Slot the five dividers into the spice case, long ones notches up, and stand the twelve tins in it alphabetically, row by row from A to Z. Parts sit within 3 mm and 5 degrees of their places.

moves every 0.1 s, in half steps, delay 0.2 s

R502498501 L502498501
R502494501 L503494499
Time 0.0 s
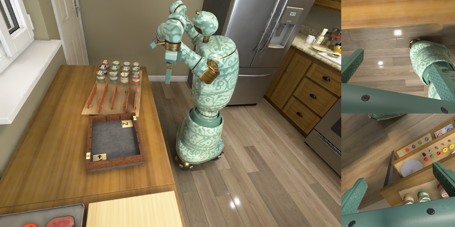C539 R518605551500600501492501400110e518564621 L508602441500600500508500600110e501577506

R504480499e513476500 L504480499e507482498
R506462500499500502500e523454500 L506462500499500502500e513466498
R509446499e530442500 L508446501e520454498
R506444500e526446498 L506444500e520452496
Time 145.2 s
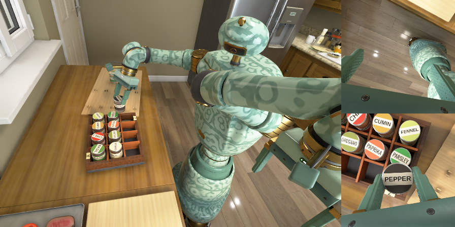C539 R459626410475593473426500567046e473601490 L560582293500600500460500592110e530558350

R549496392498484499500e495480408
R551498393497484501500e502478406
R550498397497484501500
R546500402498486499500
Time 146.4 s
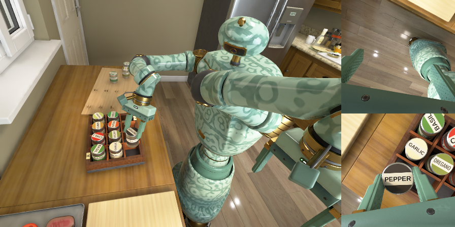C539 R478628369481593468414500550046e475597455 L560582293500600500460500592110e530558350

R499548504e498516512
R499564504
R501566503
R501556503
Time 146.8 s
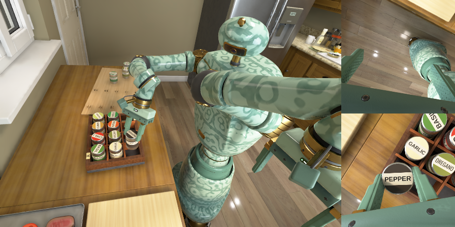C539 R478634369481593468414500550046e475600457 L560582293500600500460500592110e530558350

R502538501
R502522501e499502504
R502510501e497490501
R499502502
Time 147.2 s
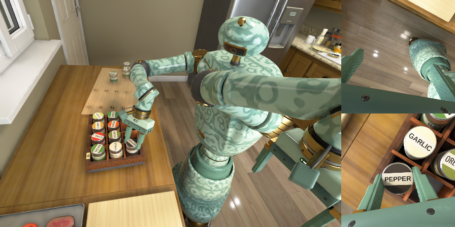C539 R478645369481593468414500550046e475605458 L560582293500600500460500592110e530558350

R501502503500500500512
hold
R500502500
hold
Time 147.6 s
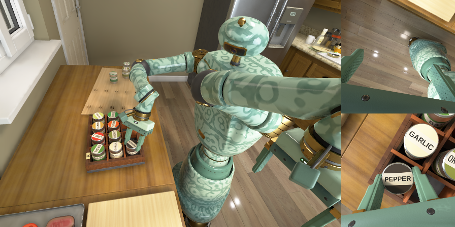C539 R478646370481593468414500551059e475604458 L560582293500600500460500592110e530558350

hold
hold
R502476501
R500452506
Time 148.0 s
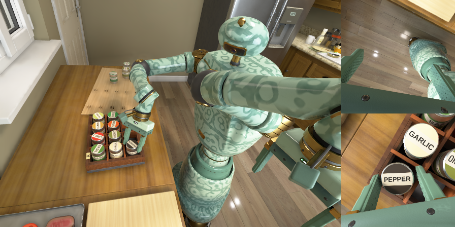C539 R478646369481593468414500551058e475604458 L560582293500600500460500592110e530558350

R490438535
R477442566
R467462592
R463482604
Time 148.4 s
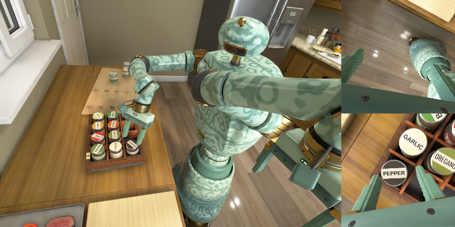C539 R476635376481593467414500550058e473598464 L560582293500600501460500592110e530558350

R461496609
R463500610
R463502610
R462502612503498499503
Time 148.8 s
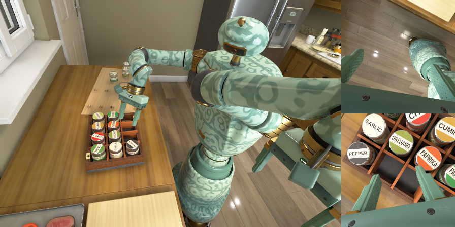C539 R468633397481592467414500550058e472597486 L560582293500600501460500592110e530558350

R462500612
R462500612
R462502612
R461500609
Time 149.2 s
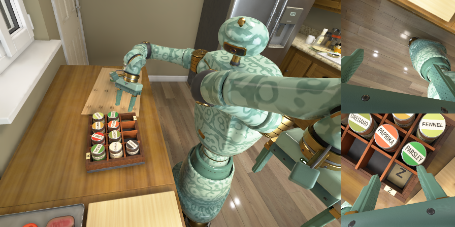C539 R460633420481593467413500550061e478597509 L560582293500600501460500592110e530558350

R461500607
R463500610500498500500
R463500610
R463498608
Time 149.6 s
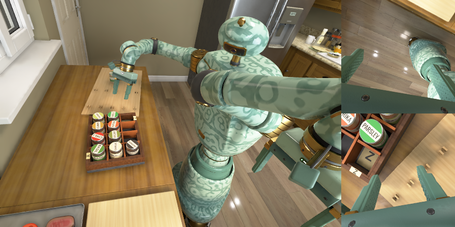C539 R451634442482593467413500549061e489597526 L560582293500600501460500592110e530558350

R461500607
R461500609502500501500
R461498609
R463498608
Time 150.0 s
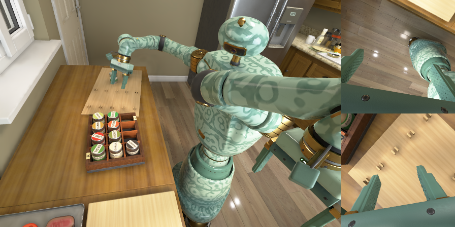C539 R443634465482593467412500548061e500595537 L560582293500600501460500592110e530558350

R463500608
R463500608
R463500608
R463502608502500501500
